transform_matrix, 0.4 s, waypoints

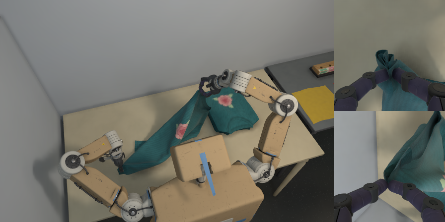R 487 -179 400, 54 30 -78, -82 0 -57, 0, tips 0 -10 144, 0 5 143. L 337 307 109, 0 0 -100, 100 0 0, 1, tips 0 12 144, 0 -6 144. Base. Camera -332 218 1409, 59 -15 -80, -28 -96 -3
right matrix: 0.173 -0.822 0.543 0.487 -0.952 0.000 0.305 -0.179 -0.251 -0.570 -0.783 0.400; gripper: 0.000; thumb: 0.000 -0.010 0.144; index: 0.000 0.005 0.143
left matrix: 0.003 1.000 0.002 0.337 1.000 -0.003 0.002 0.307 0.002 0.002 -1.000 0.109; gripper: 0.001; thumb: 0.000 0.012 0.144; index: 0.000 -0.006 0.144
base: 0.000 0.000 0.000

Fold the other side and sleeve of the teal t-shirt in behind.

right matrix: 0.163 -0.844 0.512 0.487 -0.953 0.000 0.303 -0.177 -0.256 -0.537 -0.804 0.382; thumb: 0.000 0.013 0.130; index: 0.000 -0.025 0.122
left matrix: 0.003 1.000 -0.006 0.302 1.000 -0.003 -0.004 0.296 -0.004 -0.006 -1.000 0.069; gripper: 0.000; thumb: 0.000 -0.013 0.130; index: 0.000 0.027 0.121
base: 0.000 0.001 0.000
